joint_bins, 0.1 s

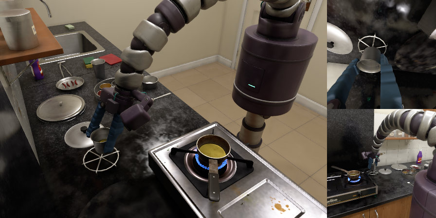R joints -18 26 13 11 3 11 -31, 822 29 941, 42 6 -90, -33 94 -9, 73. Torso joints 350. Camera 955 582 1485, -43 -69 -59, -85 53 0

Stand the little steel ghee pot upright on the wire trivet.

128 129 127 128 130 127 130 139 128
